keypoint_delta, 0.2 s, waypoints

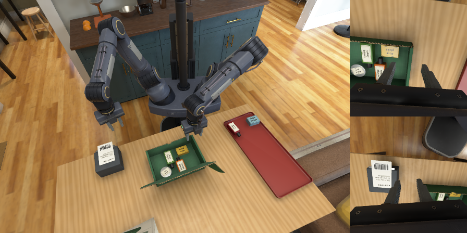R -316 690 501, 0 100 2, 87 -1 49, 35. L 43 774 486, 0 100 -1, 93 0 36, 57. Base. Camera 901, -5 78 62, 100 6 0

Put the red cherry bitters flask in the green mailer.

R500500500500500500500500500 L557503526500499500499499502 B500500500
